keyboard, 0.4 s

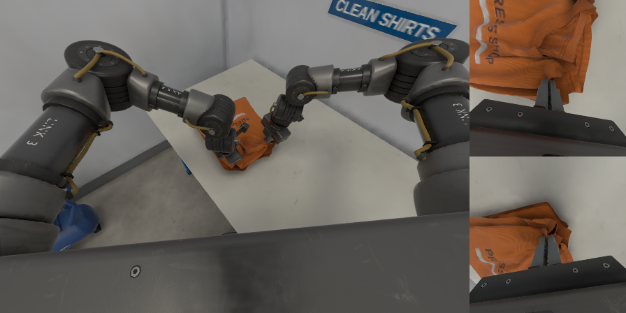R 140 557 432, -12 98 18, 53 21 -82, 4. L -10 553 360, 13 92 38, 52 26 -81, 3. Base. Head -5 58. Camera 645, 0 85 53, 100 0 0

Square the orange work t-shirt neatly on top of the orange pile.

R> d2 r8 s1 x4 L> a1 r6 s3 x2
